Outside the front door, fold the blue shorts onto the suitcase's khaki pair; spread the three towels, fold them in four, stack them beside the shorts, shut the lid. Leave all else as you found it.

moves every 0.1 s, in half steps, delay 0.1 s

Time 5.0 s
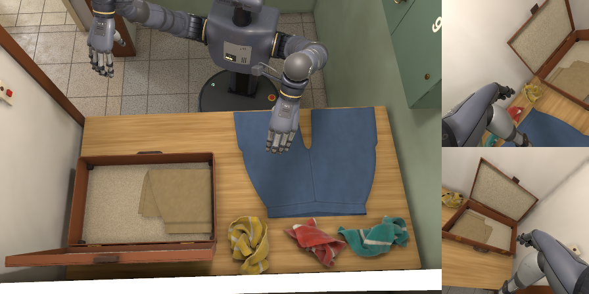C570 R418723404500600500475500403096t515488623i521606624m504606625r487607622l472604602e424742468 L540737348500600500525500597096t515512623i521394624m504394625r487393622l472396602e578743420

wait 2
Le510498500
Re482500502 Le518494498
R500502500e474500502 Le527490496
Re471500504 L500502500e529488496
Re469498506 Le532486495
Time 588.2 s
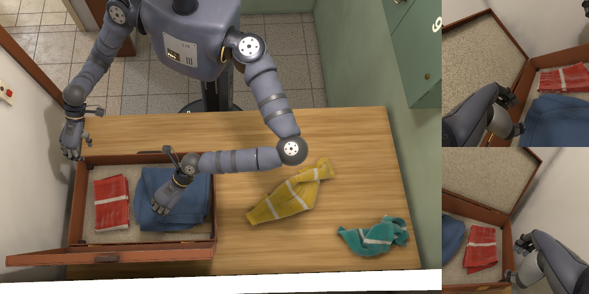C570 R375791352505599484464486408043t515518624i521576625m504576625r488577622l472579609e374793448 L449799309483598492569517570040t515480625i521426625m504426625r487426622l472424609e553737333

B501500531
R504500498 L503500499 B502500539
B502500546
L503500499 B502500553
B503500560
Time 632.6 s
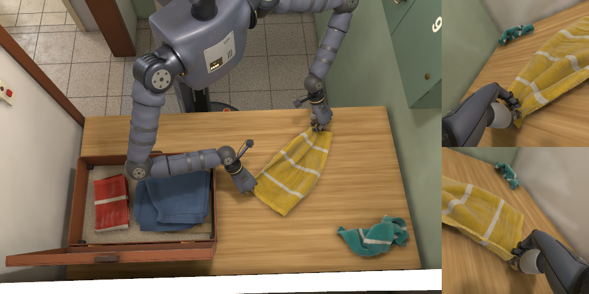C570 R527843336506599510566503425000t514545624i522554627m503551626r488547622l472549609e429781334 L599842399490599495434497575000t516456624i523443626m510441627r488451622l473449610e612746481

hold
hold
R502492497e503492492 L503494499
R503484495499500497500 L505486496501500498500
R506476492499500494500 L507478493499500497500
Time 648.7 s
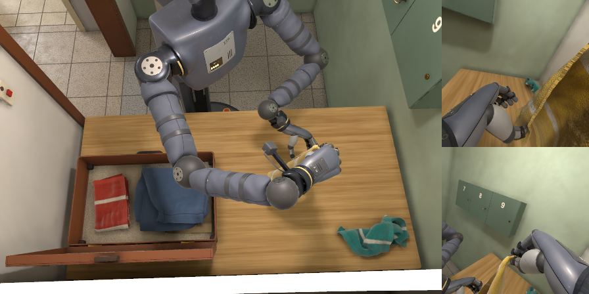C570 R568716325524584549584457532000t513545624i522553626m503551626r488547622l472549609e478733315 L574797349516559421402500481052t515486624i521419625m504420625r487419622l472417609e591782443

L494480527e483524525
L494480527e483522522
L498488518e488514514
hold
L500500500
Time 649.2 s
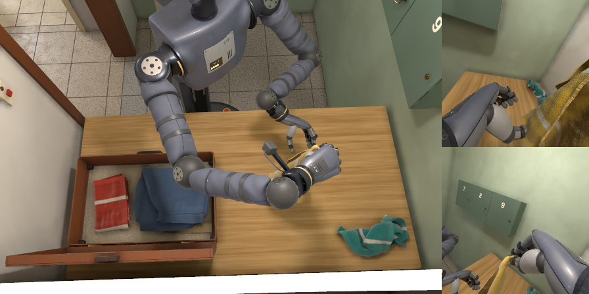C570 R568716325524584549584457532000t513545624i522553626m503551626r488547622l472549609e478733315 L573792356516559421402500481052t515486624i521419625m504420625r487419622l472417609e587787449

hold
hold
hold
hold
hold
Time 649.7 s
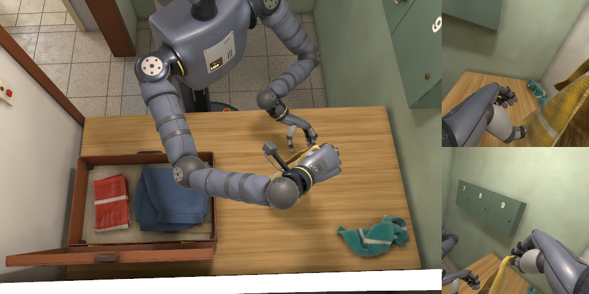C570 R568716325524584549584457532000t513545624i522553626m503551626r488547622l472549609e478733315 L573792356516559421402500481052t515486624i521419625m504420625r487419622l472417609e587787449

hold
hold
hold
hold
hold
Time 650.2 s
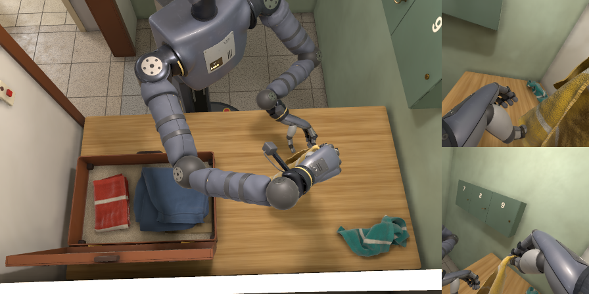C570 R568716325524584549584457532000t513545624i522553626m503551626r488547622l472549609e478733315 L573792356516559421402500481052t515486624i521419625m504420625r487419622l472417609e587787449

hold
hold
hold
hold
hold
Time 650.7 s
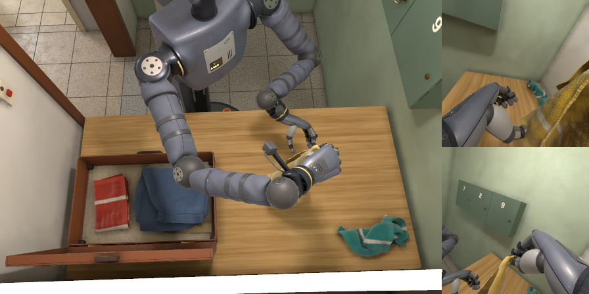C570 R568716325524584549584457532000t513545624i522553626m503551626r488547622l472549609e478733315 L573792356516559421402500481052t515486624i521419625m504420625r487419622l472417609e587787449

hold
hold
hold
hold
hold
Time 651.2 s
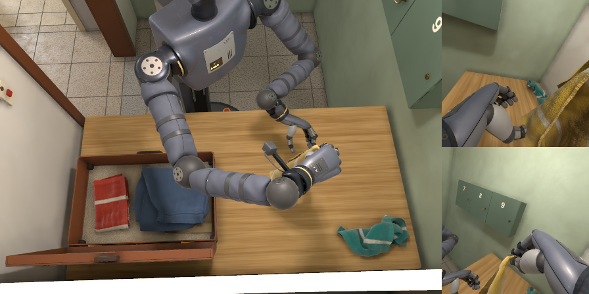C570 R568716325524584549584457532000t513545624i522553626m503551626r488547622l472549609e478733315 L573792356516559421402500481052t515486624i521419625m504420625r487419622l472417609e587787449

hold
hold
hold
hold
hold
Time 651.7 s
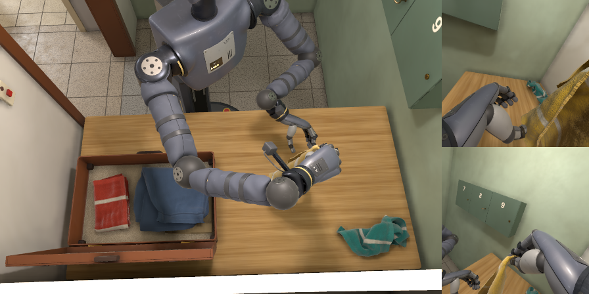C570 R568716325524584549584457532000t513545624i522553626m503551626r488547622l472549609e478733315 L573792356516559421402500481052t515486624i521419625m504420625r487419622l472417609e587787449

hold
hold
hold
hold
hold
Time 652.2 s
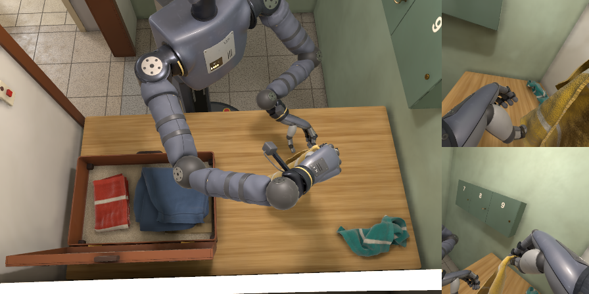C570 R568716325524584549584457532000t513545624i522553626m503551626r488547622l472549609e478733315 L573792356516559421402500481052t515486624i521419625m504420625r487419622l472417609e587787449

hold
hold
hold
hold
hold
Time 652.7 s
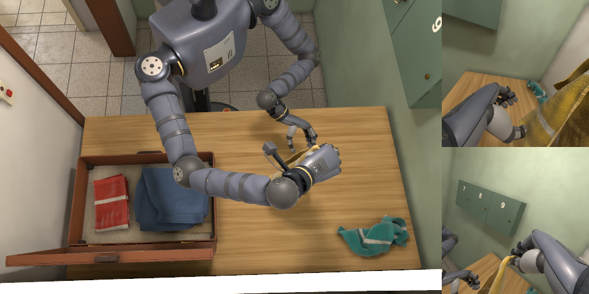C570 R568716325524584549584457532000t513545624i522553626m503551626r488547622l472549609e478733315 L573792356516559421402500481052t515486624i521419625m504420625r487419622l472417609e587787449

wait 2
R498498499500504500500
R498498499500510500500
R497498501500516500500
R496498499502520501500
R496496499503522499500
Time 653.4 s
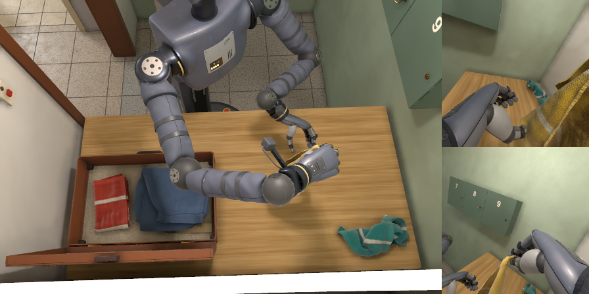C570 R568716324528584547587457525000t513545624i522553626m503551626r488547622l472549609e476734314 L573792356516559421402500481052t515486624i521419625m504420625r487419622l472417609e587787449

R496496499501524498500e466502489
R497496501500524500500
R497496501500522500500
R497496501502522501500
R497496501502524501500
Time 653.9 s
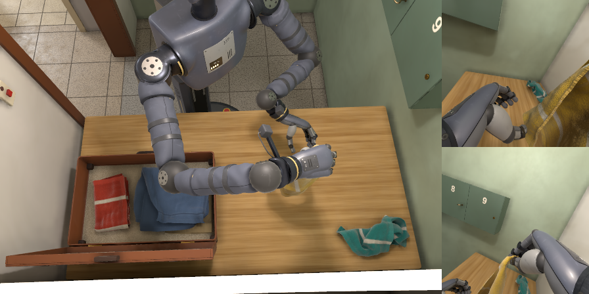C570 R567715324538583541590457506000t513545624i522553626m503551626r488547622l472549609e468735312 L573792356516559421402500481052t515486624i521419625m504420625r487419622l472417609e587787449

R496496499500524500500
R497496501500522500500
R497496501500522500500
R497496501502524501500
R497496501502524501500
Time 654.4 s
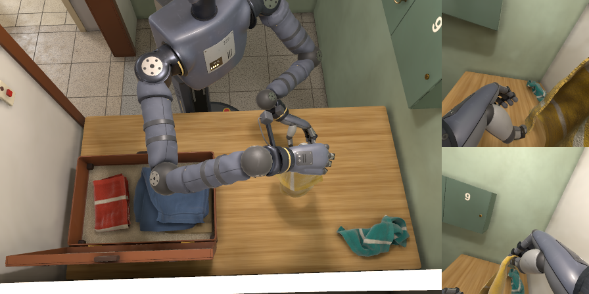C570 R567714324545583532589457486000t513545624i522553626m503551626r488547622l472549609e462735311 L573792356516559421402500481052t515486624i521419625m504420625r487419622l472417609e587787449

R497496501500522500500
R497496501500522500500
R497496501500524500500
R497496501500524500500
R497496501502522501500
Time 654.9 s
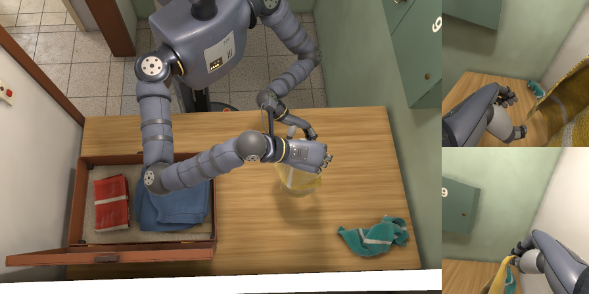C570 R566713323551583522584457466000t513545624i522553626m503550626r488547622l472549609e458733310 L573792356516559421402500481052t515486624i521419625m504420625r487419622l472417609e587787449

R497496501502522501500
R497496501500524500500
R497496501500524500500
R499496502502522501500
R499496502502522501500
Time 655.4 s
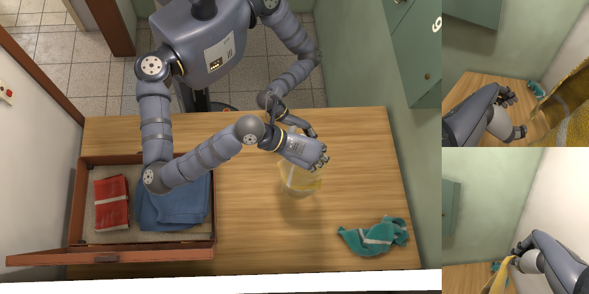C570 R566712323554583512575458449000t513545624i522553626m503550626r488547622l472549609e458730310 L573792356516559421402500481052t515486624i521419625m504420625r487419622l472417609e587787449

R499496502500524500500
R499496502499524502500e512480501
R497498501501524503500
R497496501502522501500
R499496502500522500500
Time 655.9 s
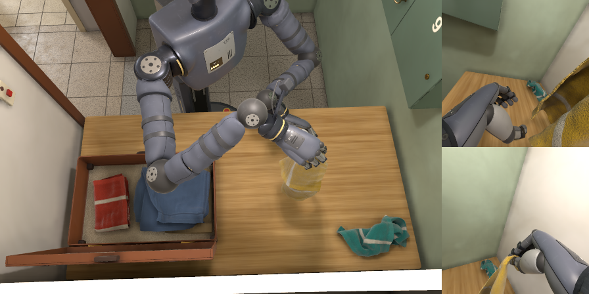C570 R565711322555584500563459433000t513545624i522553626m503550626r488547622l472549609e461726310 L573792356516559421402500481052t515486624i521419625m504420625r487419622l472417609e587787449

R499496502500518500500
R499498502500514500500
hold
hold
hold
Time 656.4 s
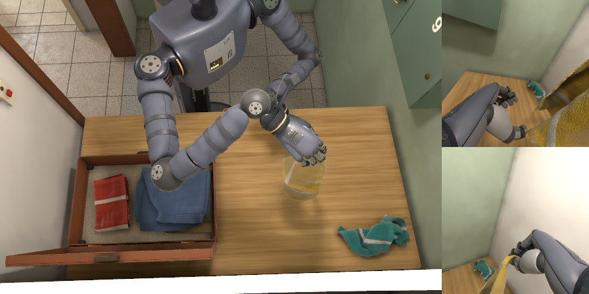C570 R565711323555584494554459426000t514545624i522553626m503550626r488547622l472549609e465724311 L573792356516559421402500481052t515486624i521419625m504420625r487419622l472417609e587787449

hold
hold
hold
hold
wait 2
L506496494499504502500t500496500i500502500m500501500r500503500l500503500
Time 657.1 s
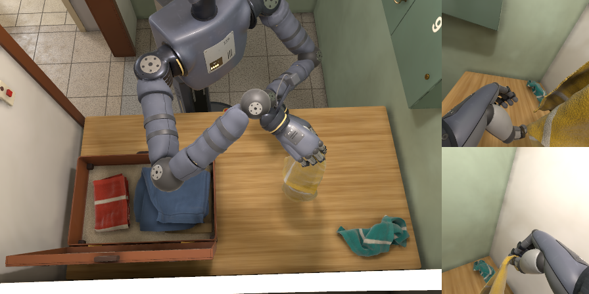C570 R565711322555584494554459426000t514545624i522553626m503550626r488547622l472549609e465724311 L573792356516559421402500481052t515486624i521419625m504420625r487419622l472417609e587787449

L515494488499508502500t501484498i500508499m500504499
L523492480498514499500t500495500i500503500m500502500
L528490476497518501500t501483497i500510499m500506499
L532488474497520501500t499507501i500498501m500500501
L532488474497522501500e533470520
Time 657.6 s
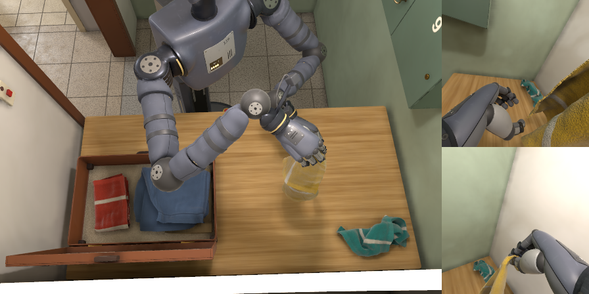C570 R565711322555584494554459426000t514545624i522553626m503550626r488547622l472549609e465724311 L578790351506558419400499492032t516473623i521428625m504424625r487422622l472420609e591784452

L530490474497522501500e531468518
L524494475497518501500e524474514
L517498475498512499500
L510506478498506499500
L502508479
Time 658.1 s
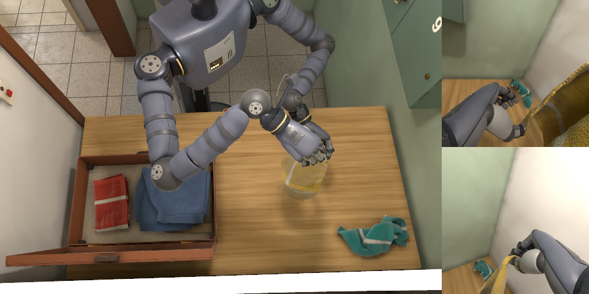C570 R565711323555584494554459426000t514545624i522553626m503550626r488547622l472549609e465724311 L584789344494556418400500508045t515483624i521423626m504423626r487422622l472420609e597777456

L497512479
L495514479
L495514479
L496514481
L496512481
